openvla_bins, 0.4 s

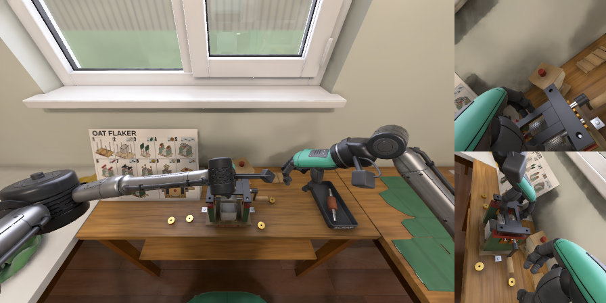R 206 95 447, 0 76 65, -79 -39 46, 32, tips 15 24 124, 24 70 125, 6 70 125, -10 41 66, -21 39 59. L 4 119 512, 1 73 69, 0 69 -73, 49, tips 14 -15 124, 23 -78 125, 6 -79 126, -10 -43 56, -22 -42 51. Head 0 38. Camera 586, 0 -75 -66

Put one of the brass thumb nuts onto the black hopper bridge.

128 128 128 128 128 128 84 128 128 128 128 128 128 128 128 128 128 128 128 128 128 128 128 134 133 128 128 128 90 128 128 128 128 128 128 128 128 128 128 128 128 128 128 128 128 128
